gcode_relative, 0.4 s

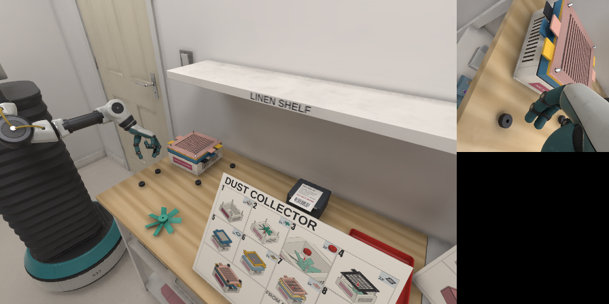R 373 -514 96, -27 -37 -89, 96 -21 -20, 40, tips 14 19 124, 24 74 125, 6 74 125, -10 41 66, -21 39 60. Base. Camera 68 -1345 647, 57 61 -55, 72 -69 -1

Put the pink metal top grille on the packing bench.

G91 G1 X60.0 Y41.5 Z38.1 A-9.9 B20.7 C25.5 S39.5
